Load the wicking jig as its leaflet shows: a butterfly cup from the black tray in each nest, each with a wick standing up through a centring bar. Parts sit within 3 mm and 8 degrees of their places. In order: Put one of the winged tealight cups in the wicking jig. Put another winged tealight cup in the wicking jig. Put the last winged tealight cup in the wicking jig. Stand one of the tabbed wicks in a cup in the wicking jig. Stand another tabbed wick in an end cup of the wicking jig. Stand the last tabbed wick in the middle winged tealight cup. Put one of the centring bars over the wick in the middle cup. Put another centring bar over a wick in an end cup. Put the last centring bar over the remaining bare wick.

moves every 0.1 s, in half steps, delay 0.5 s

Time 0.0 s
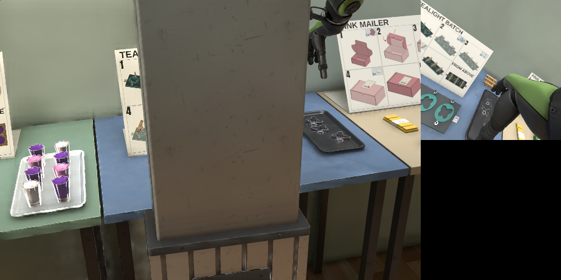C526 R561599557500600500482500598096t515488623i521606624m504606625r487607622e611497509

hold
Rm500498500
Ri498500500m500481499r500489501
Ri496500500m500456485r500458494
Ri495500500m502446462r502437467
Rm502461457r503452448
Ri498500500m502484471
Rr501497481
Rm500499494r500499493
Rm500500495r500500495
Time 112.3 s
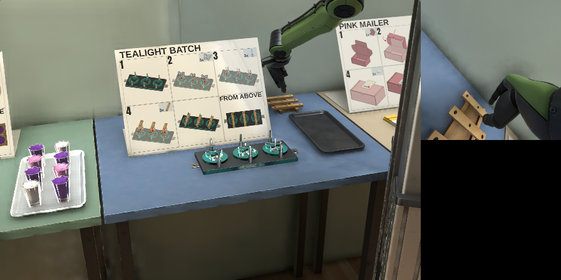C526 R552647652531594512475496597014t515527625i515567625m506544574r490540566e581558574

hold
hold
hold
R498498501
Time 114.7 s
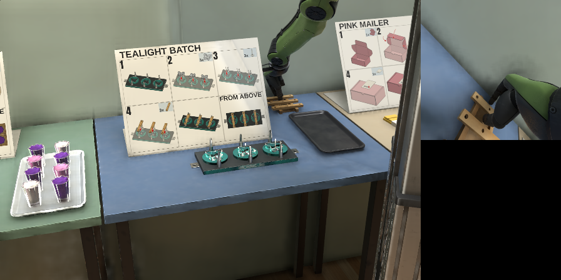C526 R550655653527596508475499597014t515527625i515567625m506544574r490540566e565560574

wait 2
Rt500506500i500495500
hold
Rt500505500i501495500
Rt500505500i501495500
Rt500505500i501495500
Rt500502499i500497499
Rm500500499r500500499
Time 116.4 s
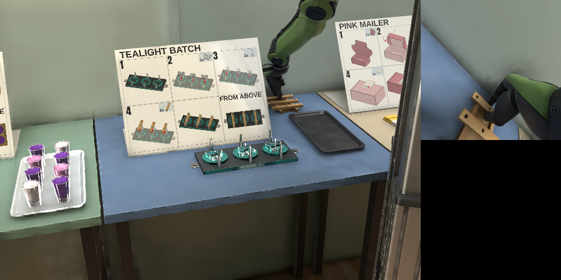C526 R551655653527596508475499597005t515532624i516561625m506544572r490540564e565560574

R508474498504492495500
R514472492505486493500
R517470485505478488500
R519468473504470486500
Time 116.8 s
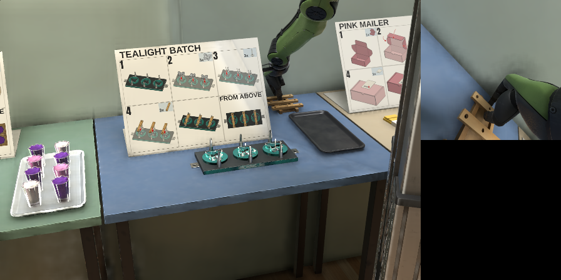C526 R551654653527596509475498597005t515532624i516561625m506544572r490540564e569560574

R519472457501466486500
R514476441499464487500
R509480428496464489500
R503488417492462491500
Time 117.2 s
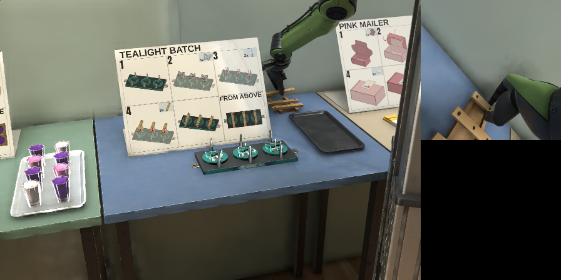C526 R552649652530594513470496595005t515532624i516561625m506544572r490540564e578559574

R502492411490462490500
R500496405489462493500
R499496403487464494500
R497498400486464496500
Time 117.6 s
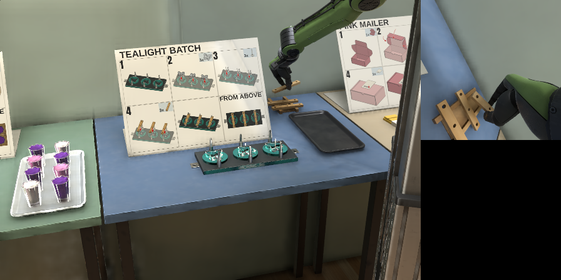C526 R556642643535591523446500584005t515532624i516561625m506544572r490540564e599551574

R494500399486464496500
R492500398487462498500
R489500398487462501500
R484500393487462505500
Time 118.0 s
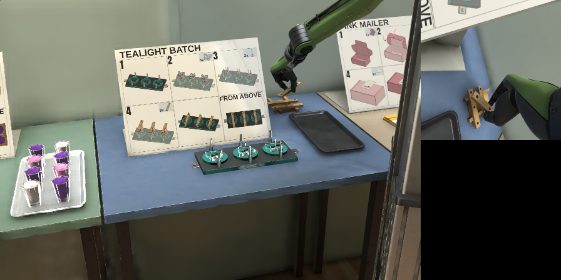C526 R556640625534590527425509566005t515532624i516561625m506544572r490540564e610544573

R479498392488464507500
R473496391492466509500
R470496393494468513500
R470498402495474515500
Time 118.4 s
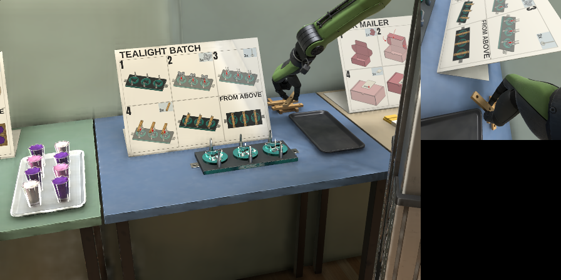C526 R554639605529592527411516543005t515532624i516561625m506544572r490540564e616541570

R471498415495480515500
R472496433496486514500
R476496447499490510500
R482498462500494507500
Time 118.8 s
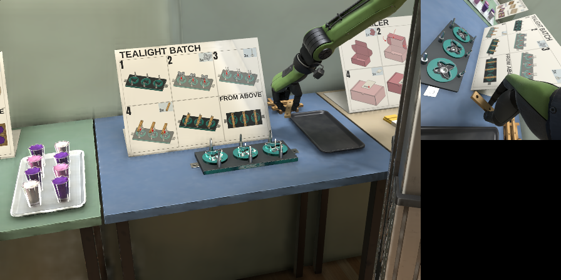C526 R549639586519594527403514520005t515532624i516561625m506544572r490540564e620543563

R490500476499498505500
R496498489
hold
R502500499
